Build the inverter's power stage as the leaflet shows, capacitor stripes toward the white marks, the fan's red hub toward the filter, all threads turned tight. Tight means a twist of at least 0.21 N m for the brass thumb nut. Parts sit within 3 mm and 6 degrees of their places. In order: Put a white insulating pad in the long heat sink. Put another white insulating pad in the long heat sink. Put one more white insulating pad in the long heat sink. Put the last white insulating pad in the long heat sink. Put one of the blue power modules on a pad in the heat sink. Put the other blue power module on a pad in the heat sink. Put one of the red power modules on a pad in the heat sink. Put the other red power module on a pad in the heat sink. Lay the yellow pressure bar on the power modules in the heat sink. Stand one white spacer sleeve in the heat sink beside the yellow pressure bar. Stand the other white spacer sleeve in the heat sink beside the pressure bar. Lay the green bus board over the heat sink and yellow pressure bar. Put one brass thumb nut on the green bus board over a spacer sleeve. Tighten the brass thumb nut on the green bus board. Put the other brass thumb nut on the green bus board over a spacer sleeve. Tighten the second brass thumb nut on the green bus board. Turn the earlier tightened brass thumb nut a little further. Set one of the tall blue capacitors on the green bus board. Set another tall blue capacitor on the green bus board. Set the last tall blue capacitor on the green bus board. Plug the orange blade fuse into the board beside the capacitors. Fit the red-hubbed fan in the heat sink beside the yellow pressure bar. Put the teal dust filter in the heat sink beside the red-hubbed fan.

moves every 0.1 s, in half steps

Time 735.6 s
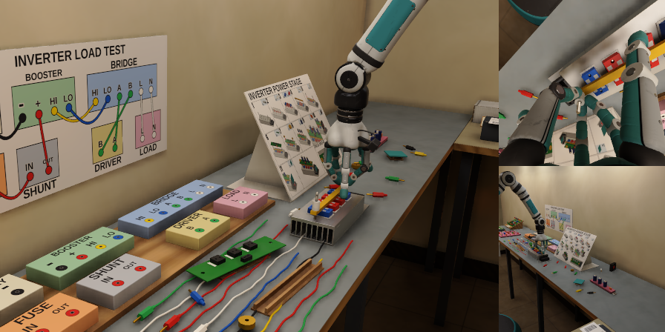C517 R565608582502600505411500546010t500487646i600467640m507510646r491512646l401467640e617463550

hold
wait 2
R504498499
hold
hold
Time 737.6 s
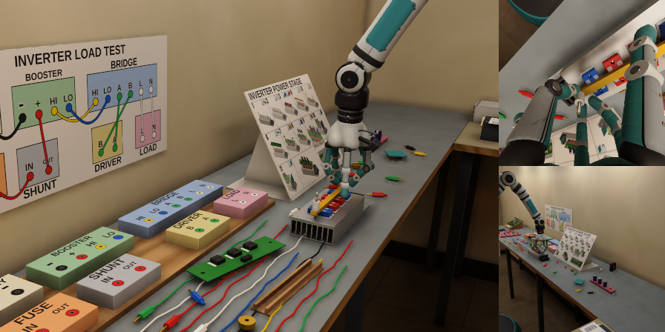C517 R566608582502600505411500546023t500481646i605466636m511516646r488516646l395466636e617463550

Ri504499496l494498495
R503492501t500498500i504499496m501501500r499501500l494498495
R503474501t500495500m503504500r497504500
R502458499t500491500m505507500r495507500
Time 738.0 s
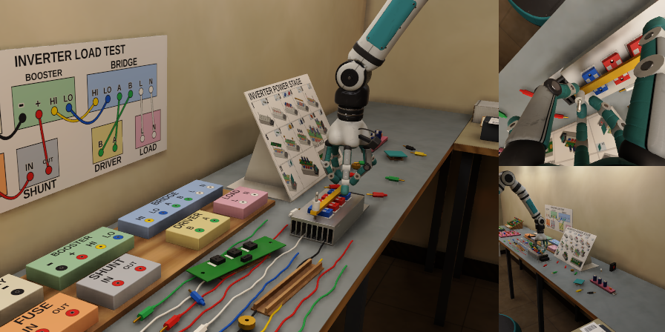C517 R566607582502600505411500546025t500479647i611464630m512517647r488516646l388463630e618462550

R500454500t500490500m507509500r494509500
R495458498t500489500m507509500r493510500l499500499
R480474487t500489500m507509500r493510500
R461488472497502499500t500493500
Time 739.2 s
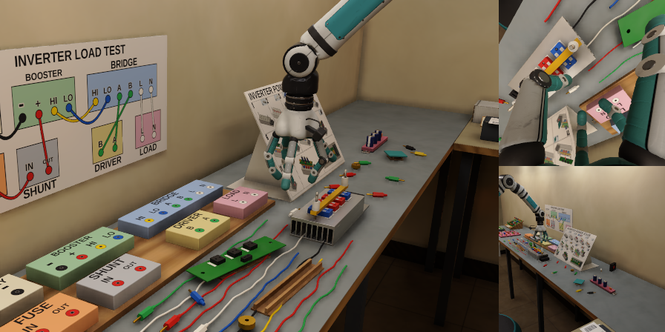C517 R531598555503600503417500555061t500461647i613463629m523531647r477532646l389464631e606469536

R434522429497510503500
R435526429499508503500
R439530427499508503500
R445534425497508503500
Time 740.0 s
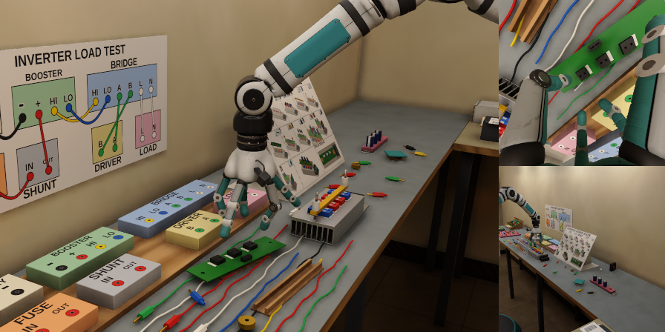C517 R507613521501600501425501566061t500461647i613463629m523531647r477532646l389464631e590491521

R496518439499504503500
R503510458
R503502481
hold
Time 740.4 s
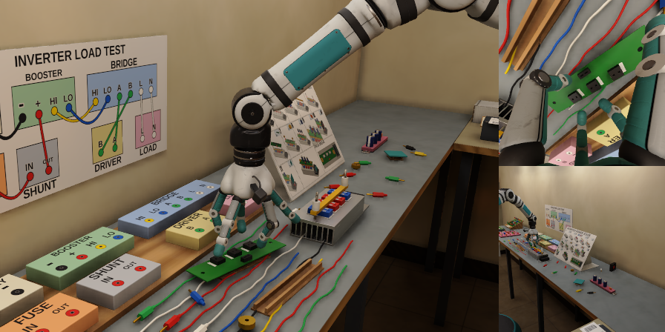C517 R507616511501600500426500567061t500461647i613463629m523531647r477532646l389464631e589493516

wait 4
R503496501
hold
hold
R503500501
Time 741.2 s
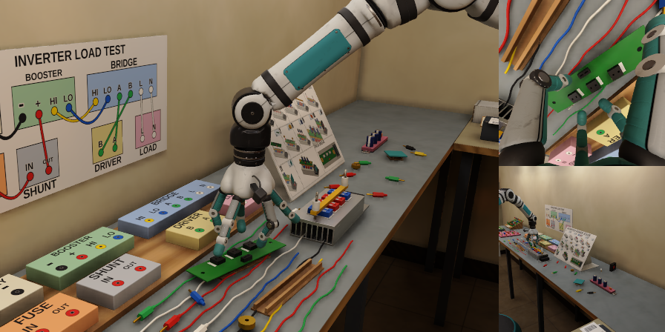C517 R507616511500600500426500567061t500461647i613463629m523531647r477532646l389464631e589493516

R503512501
R503526501
R503528501
R503522501
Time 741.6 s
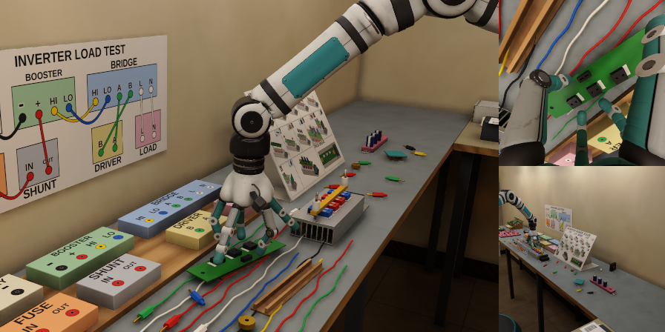C517 R507620512501600500426500567061t500461647i613463629m523531647r477532646l389464631e588496516

R503512501
hold
hold
hold
Rt500504500m498497500r502498500
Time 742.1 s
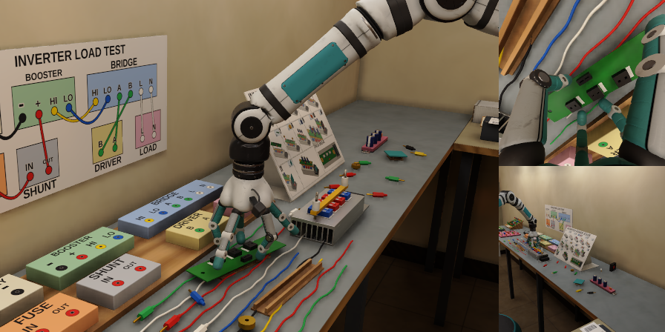C517 R507622512501600500426500567061t500461647i613463629m523531647r477532646l389464631e588497516

Rt500508500m496494500r504495500
Rt500510500m494492500r505492500
Rt500506500m499498500r506491500
Rt500502499m499498499r500499500
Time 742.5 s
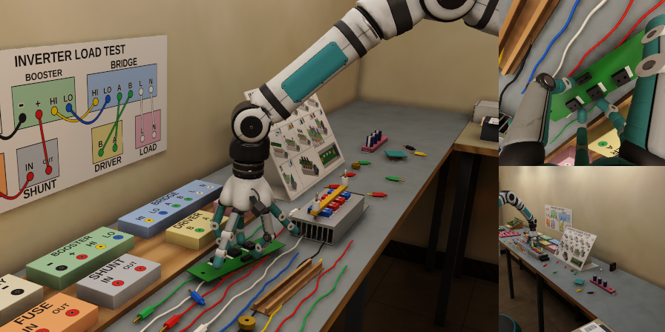C517 R506622512500600500426500567050t500468648i613463629m519528647r481528648l389464631e588497516

Rt500506497i498500502m497495498r502497498l499500499
Rt500510495i495502505m495492496r503494496l502501502
Rt500513495i494502505m494490496r505492496l506502505
Ri494502505l507502506
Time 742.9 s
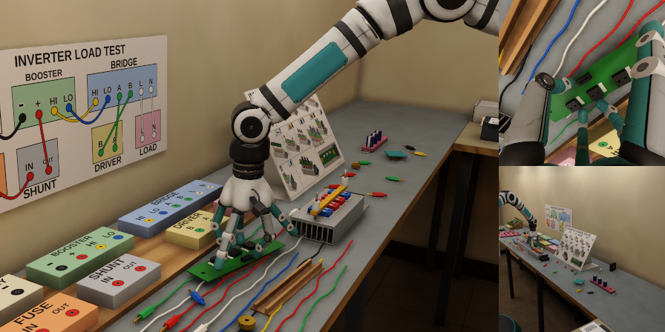C517 R507622512501600500426500567049t500468647i608465634m517528647r483528646l393465634e588497516

Ri494502505l507502505
Ri494502505l506502505
Ri494502504l505502503
Ri494502504l505502503
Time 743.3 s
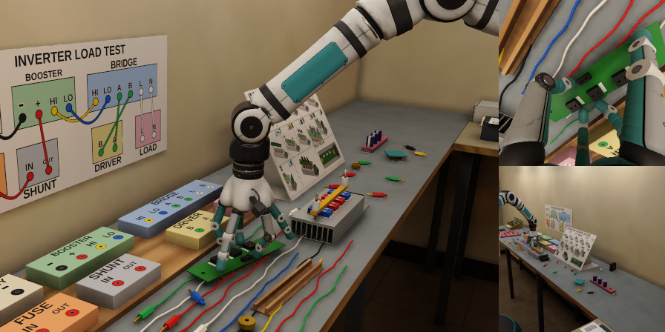C517 R507622512501600500426500567049t500468647i600467639m516528647r483528646l401468640e588497516

R504486500i495502503
R505466502i494502504l505502503
R518446502500498500500i495502503l506502503
R541432501500496500500
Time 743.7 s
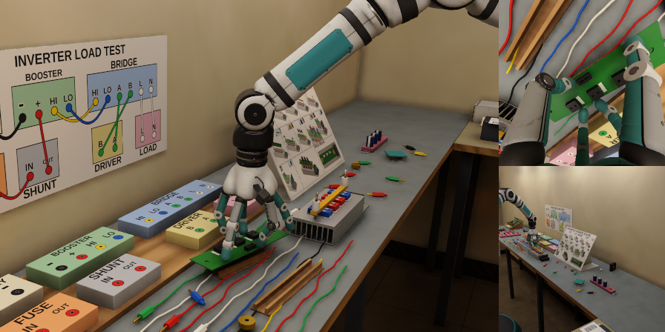C517 R509614512501600500425500566049t500468647i594470643m516528647r483528646l407470643e590492516

R566430500500494500500l504501502
R584440499500494500500i498500501l504501502
R594454499500494500500
R600462502499492498500
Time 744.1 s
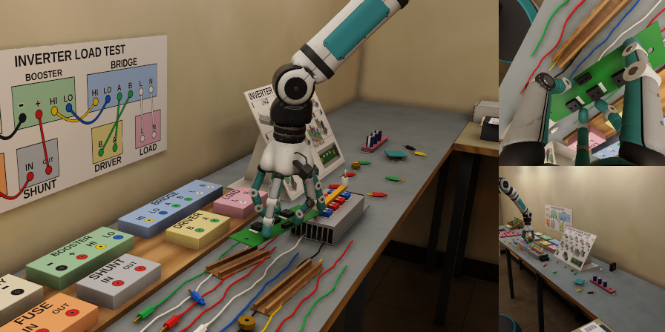C517 R527603512500600500422500563049t500468647i592470644m516528647r483528646l411471645e601473516

R601468512499492498500
R601474523499492498500
R593476539499492498500
R580474555500492500500
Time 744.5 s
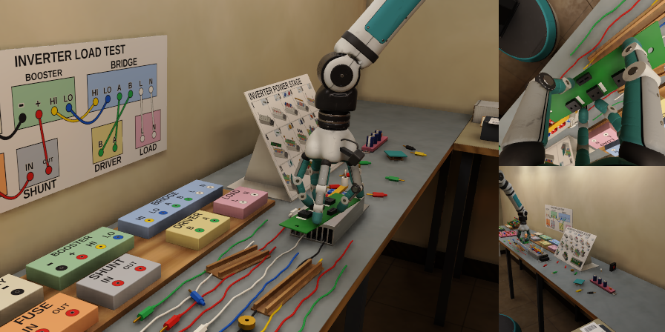C517 R545598516500600500419500558049t500468647i592470644m516528647r483528646l411471645e613459519

R560476575500492500500
R540476590499490498500
R522478599501492497500
R510482603502492499500
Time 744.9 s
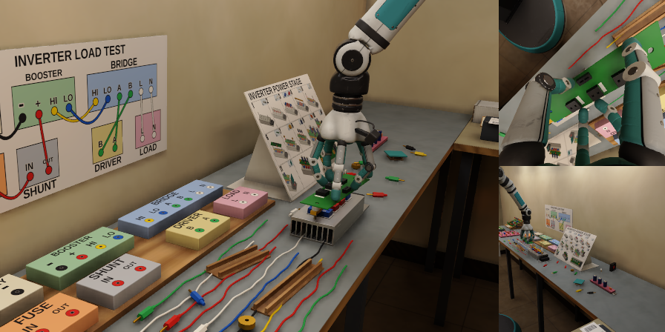C517 R555593538501600500415501552049t500468647i592470644m516528647r483528646l411471645e621454527

R502488604500492500500
R500492605500492500500
R503500600502494499500
R509510589502496499500
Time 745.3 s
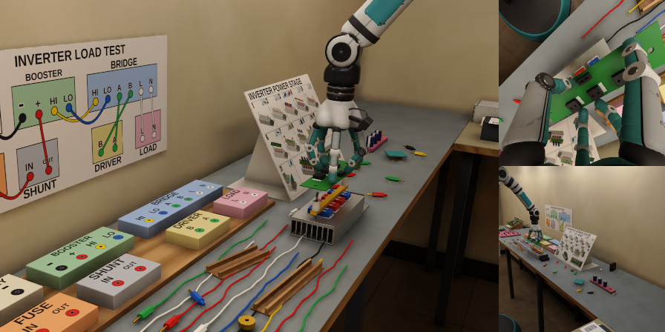C517 R554593559501600499412501547049t500468647i592470644m516528647r483528646l411471645e621455537

R513518566
R513520540500498500500
R511516517
hold
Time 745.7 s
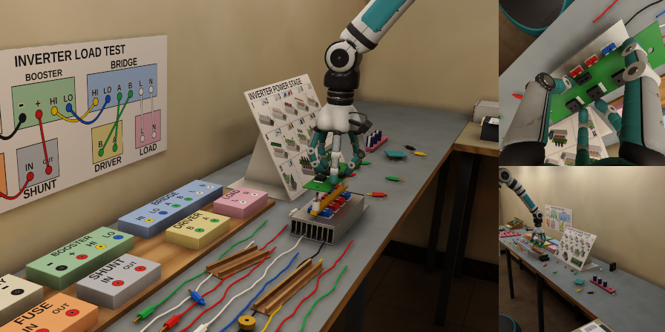C517 R556597567501600499411501546049t500468647i592470644m516528647r483528646l411471645e619458542

hold
hold
R503500501
R503504501
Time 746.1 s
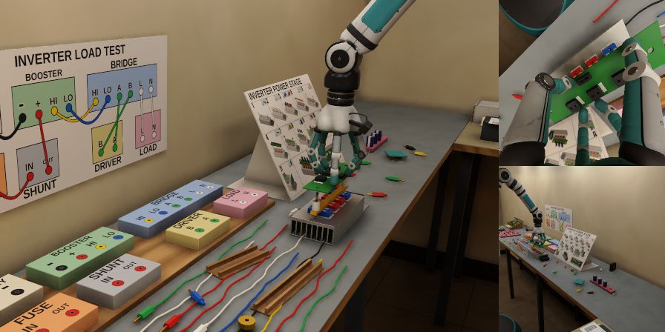C517 R556597567501600499411501546049t500468647i592470644m516528647r483528646l411471645e619458542

R503508501
R503506501501500502500
R503504501
R504504500
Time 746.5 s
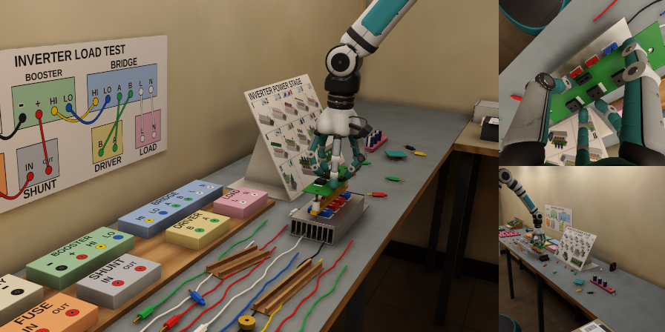C517 R556598567500600500411500546049t500468647i592470644m516528647r483528646l411471645e618459542

R504506500
R503508501
R501508502
R503508501
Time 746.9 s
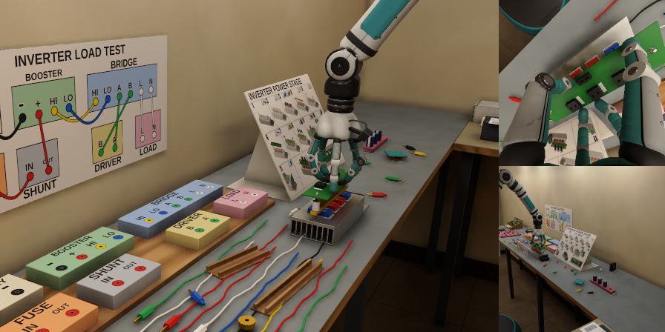C517 R556601567500600500411501546049t500468647i592470644m516528647r483528646l411471645e617460543

R503508501
R502508499
R502506499
R503506501
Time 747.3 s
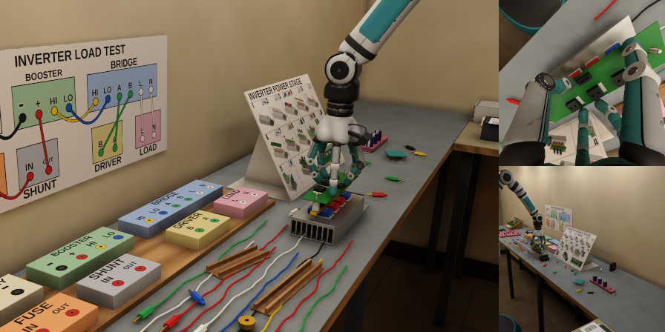C517 R556603567500600500411501546049t500468647i592470644m516528647r483528646l411471645e616461543

R503506501
R503502501
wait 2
Rt500511495i501500499m497491496r502492497l498499499
Rt500505497i508497495m500495498r499496499l490496494
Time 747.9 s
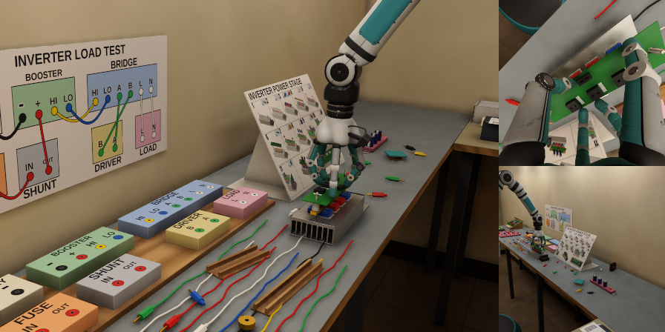C517 R557604567500600500411501546049t500468647i593470644m516528647r483528646l410471645e616461543

Rt500497499i513496492m504500499r496501500l487496492
Rt500494500i513496491m506503500r495503501l483495489
Ri511497491m506504501r495504501l484495489
Ri509497492m503503501r497502501l489496491
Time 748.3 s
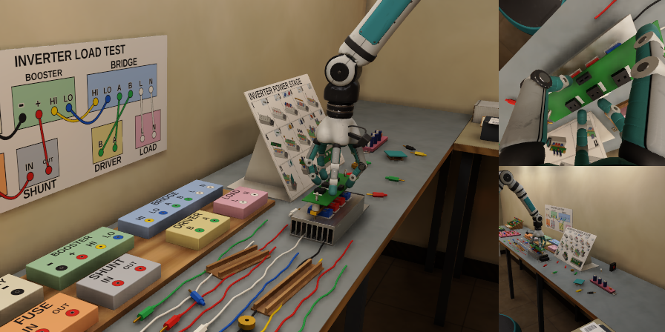C517 R557604567500600500411500546059t500463647i608465633m522530647r478530647l390464632e616461543

Rr499501500
Rl498499498
Rl497499497
hold
Rl498500498
R503494501
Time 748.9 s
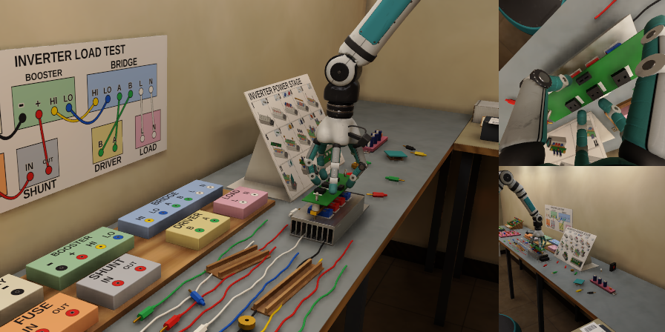C517 R557604567500600500411500546060t500462647i612463629m522531647r478531647l389464631e616461543

R503486501
R503478501l497499497
R503474501
R502480499
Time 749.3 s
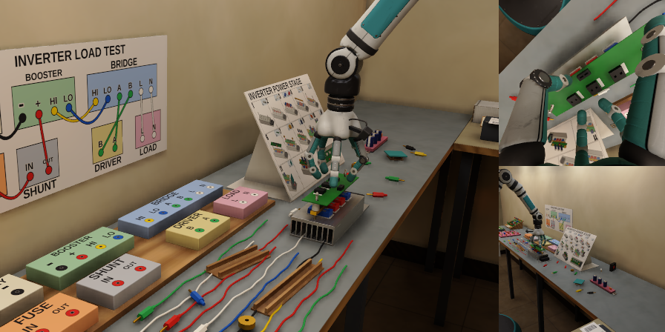C517 R557600567500600500411500546060t500462647i612463629m522531647r478531647l389464631e618459543

R502488499l498499498
hold
R503498501
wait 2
Rl501500500
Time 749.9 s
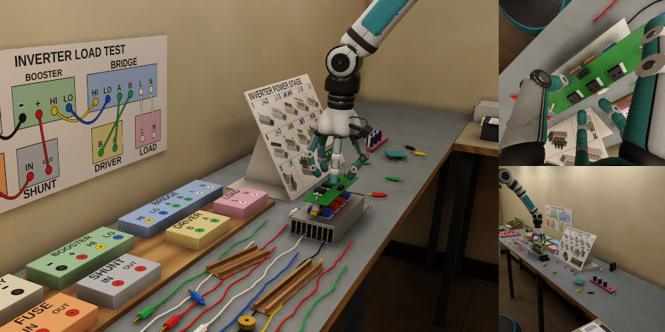C517 R556599567500600500411501546060t500462647i612463629m522531647r478531647l387463629e618459542

Rt500494502i498501503m504505502r496505502l504501503
Rt500478505i489504509m513518504r487518504l511504509
Rt500465503i480507514m523532502r477532502l518506512
Rt500460498i477507514m525535498r475535498l519506511
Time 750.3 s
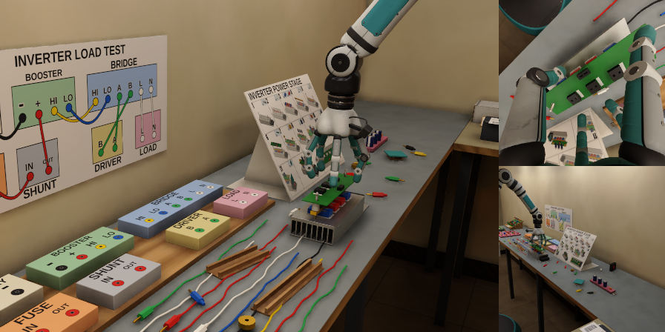C517 R556599567500600500411501546089t500447651i605466636m531542650r469542650l398467638e618459542

Rt500472496i485505507m518525496r482525496l513504506
Rt500483496m509512496
Rm503504498r497504498
Rt500497499
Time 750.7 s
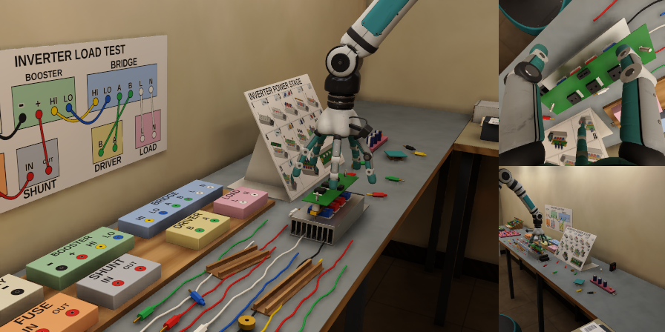C517 R556599567500600500411501546158t500410647i584473647m552572647r448572647l416473648e618459542

hold
Rt500503500i499500500m500499500r500499500l501500499
Rt500507500i496501500m497496500r502496500l504501500
Rt500509500i493502500m495494500r505494500l507502500
Rt500510500i491503500m494493500r506493500l509503500
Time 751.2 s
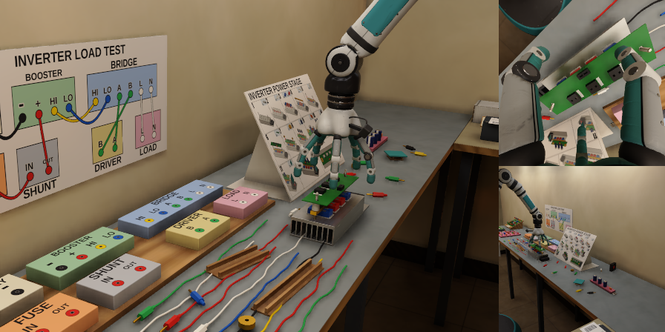C517 R556599567500600500411501546152t500417647i580474647m549568647r450568647l419474647e618459542

Rt500509499i491503499m494492499r506492499l510503499
Rt500507499i490503499m494492499r506492499l509503499
Rt500505500i490503500m494492500r506492500l509503500
Rt500505500i490503500m494492500r506492500l509503500
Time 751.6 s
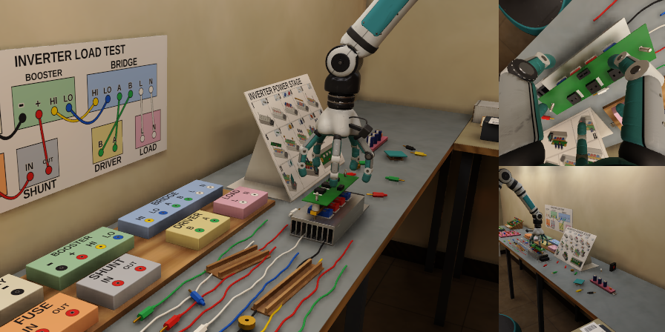C517 R556599567500600500411501546128t500427646i568478646m542558647r458558646l432478647e618459542

Rt500506500i490503500m494491500r506491500l510504500
Rt500507500i489504500m494491500r507491500l511504500
Rt500508500i489504500m494491500r507491500l511504500
Rt500508500i489504500m493491500r507491500l511503500
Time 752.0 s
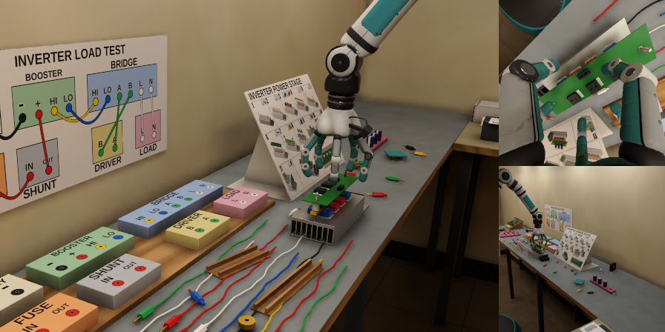C517 R556599567500600500411501546105t500435646i555482647m534547647r466547647l444482647e618459542

Rt500508500i489503500m493490500r507490500l511503500
Rt500508500i489503500m493490500r507490500l511503500
Rt500509500i489503500m493490500r507490500l511504500
Rt500510500i489504500m493491500r507491500l511504500
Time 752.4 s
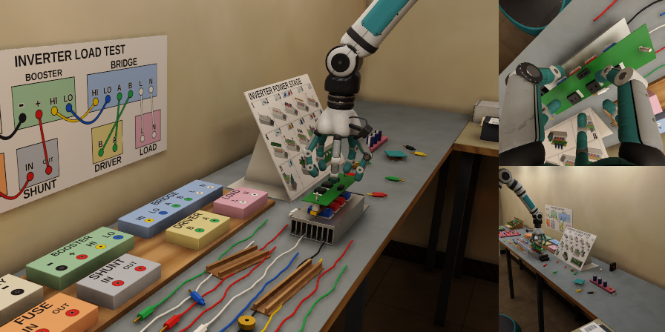C517 R556599567500600500411501546079t500446646i542486647m526536647r474536647l457486647e618459542

Rt500510500i489504500m493491500r506491500l511504500
Rt500511500i489504500m493491500r506491500l511504500
Rt500511500i495502500m497495500r503496500l505502500
Rt500511500i495502500m497496500r503496500l505502500
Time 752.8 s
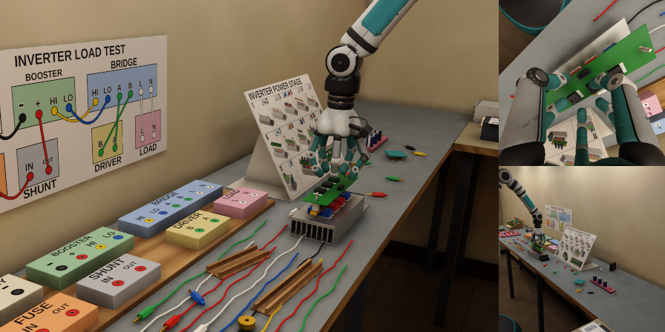C517 R556599567500600500411501546055t500458646i531490647m519526647r481527647l469490647e618459542

Rt500511500
Rt500503499i493502498m496494498r504494498l508502498
Rt500514493i477507488m486480488r515480488l524507488
Rt500502500i501500500m501500500r499500500l499500500
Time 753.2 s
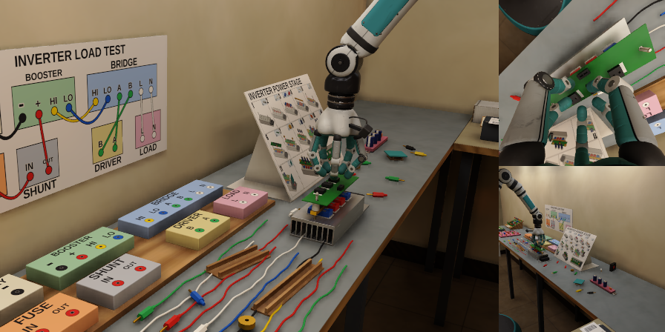C517 R556599567500600500411501546032t500471644i520494644m513517644r487518644l480493644e618459542

Rt500505499i496501498m497496498r503496498l504501498
Rt500496503i512496505m507510505r493510505l488496505
Rt500498502
Rt500497502
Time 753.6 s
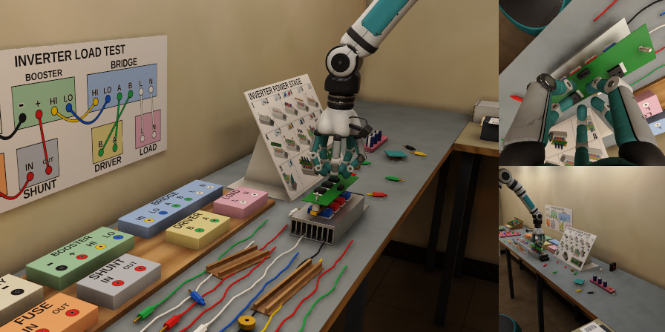C517 R556599567500600500411501546036t500472646i524492645m515520645r485521645l476492645e618459542

hold
hold
R508490520500494500500
R513480544500488500500
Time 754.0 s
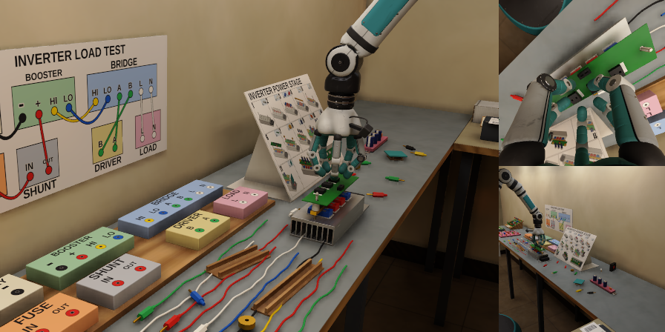C517 R557598568501600500411501545041t500471646i527491646m517523646r483523646l473491646e619459543

R518474568500482500500
R523474586500476500500
R525478597500470500500
R527486601500468500500
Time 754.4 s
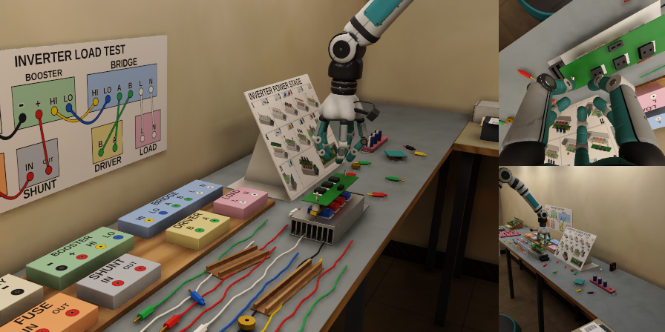C517 R561593586500600500404501528041t500471646i527491646m517523646r483523646l473491646e623458549

R531496600502466499500
R532504597502464499500
R531510591500462500500
R532512586500462500500
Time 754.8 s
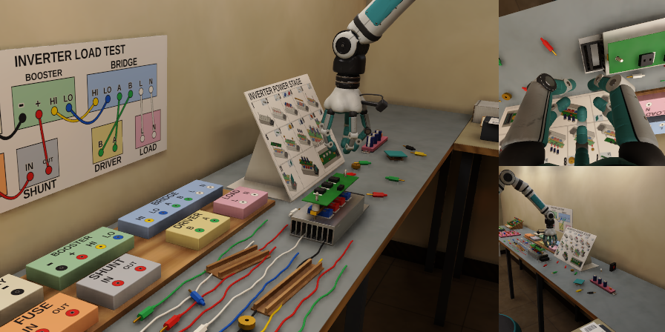C517 R567594607501600499400501502041t500471646i527491646m517523646r483523646l473491646e624462559

R535514585502464499500
R535516583503464501500
R536518580501464502500
R538518580500464500500
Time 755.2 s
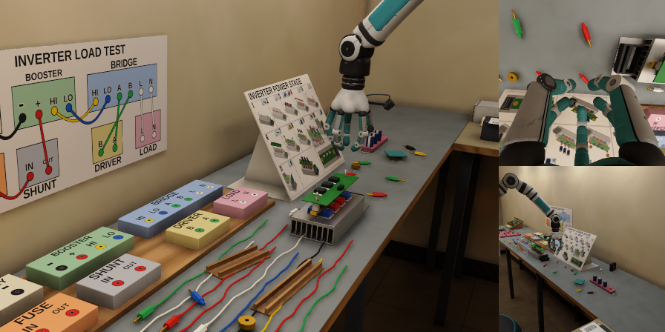C517 R574598625500600500403500475041t500471646i527491646m517523646r483523646l473491646e626468569

R538520582502462499500
R538522582502462499500
R541526583500464500500
R542530585501464502500
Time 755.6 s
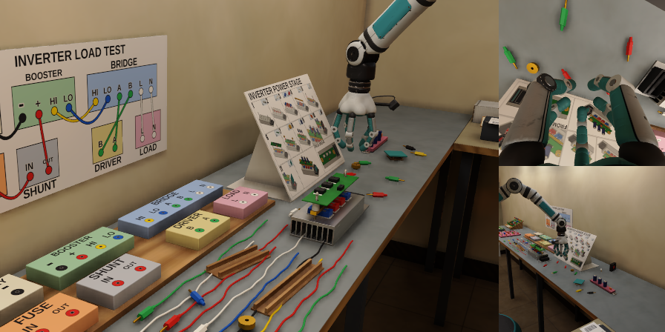C517 R582603643501600499414500449041t500471646i527491646m517523646r483523646l473491646e628476580

R539534588503464501500
R534540587502466499500
R528546583502470499500
R522546573500474500500
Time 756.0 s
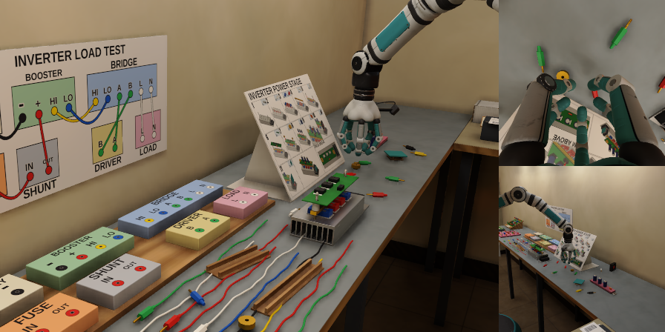C517 R588610660501600500428500431041t500471646i527491646m517523646r483523646l473491646e631490591

R513538555501482502500
R505528535503490501500
R502514516502494499500
hold
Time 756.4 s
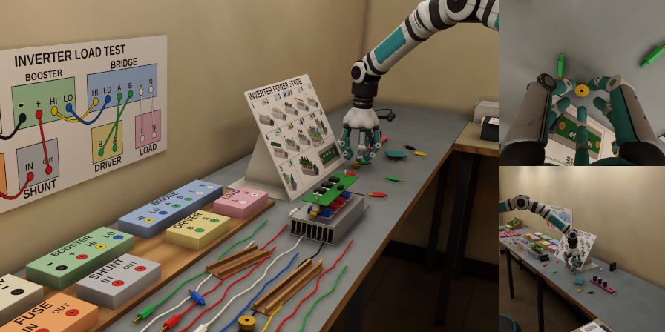C517 R591619672501600499437500422041t500471646i527491646m517523646r483523646l473491646e631501596

hold
hold
hold
hold
R499498496
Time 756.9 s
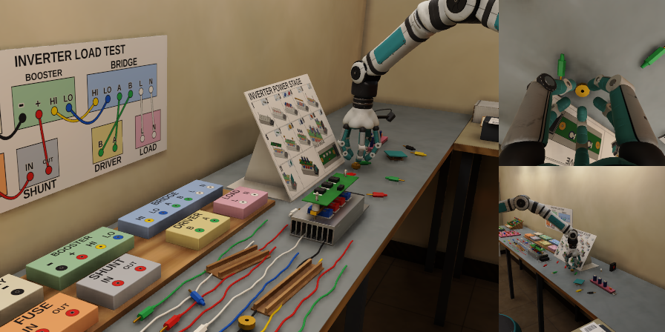C517 R591619672501600500437500422041t500471646i527491646m517523646r483523646l473491646e631501596

hold
R499498496
hold
hold
hold
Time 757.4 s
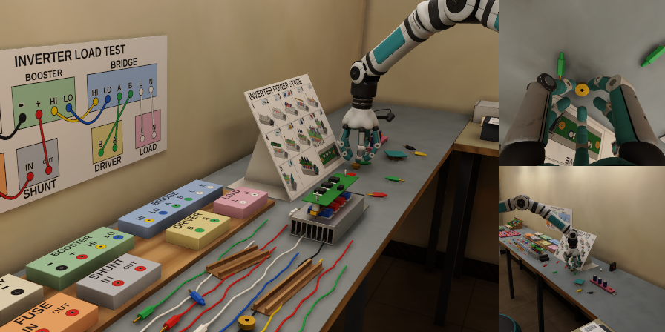C517 R590619671501600500437500422041t500471646i527491646m517523646r483523646l473491646e631501595

R501512497501500502500
R501526497
R501530497
R501524497
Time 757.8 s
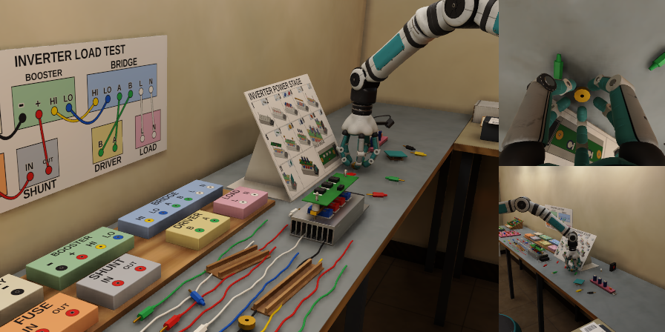C517 R590624671500600500437500422041t500471646i527491646m517523646r483523646l473491646e631504596

R501512497
R501502497
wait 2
Rt500501500i499500500m499499500r500499500l501500500
Rt500505500i496501500m497497500r502496500l504502500
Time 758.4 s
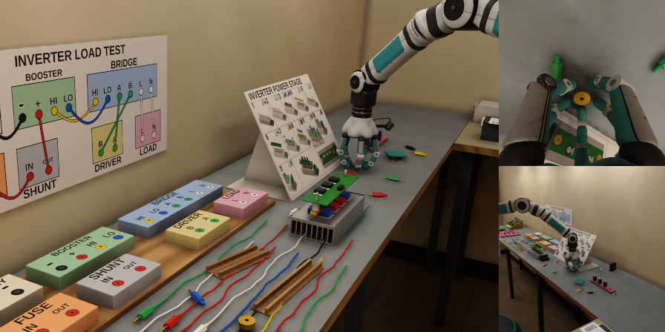C517 R590625671500600500437500422040t500472646i527491646m516522646r483523646l473491646e630505597

Rt500508500i493502500m495494500r504494500l508503500
Rt500505500i493502500m498497500r504494500
Rt500503499i495502498m497496498r503496498l505501498
Rt500501500i499500500m500499500r501500500l501500500
